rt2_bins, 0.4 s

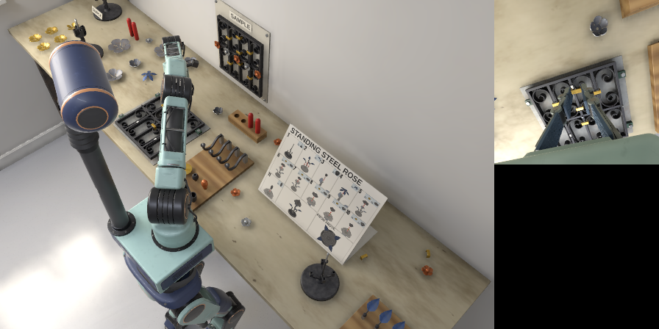R 446 524 90, -1 -1 -100, -6 -100 1, 22. Base. Camera -289 -684 1468, 41 45 -80, 73 -68 0

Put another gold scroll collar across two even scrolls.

0 124 137 107 128 128 135 255 128 128 128
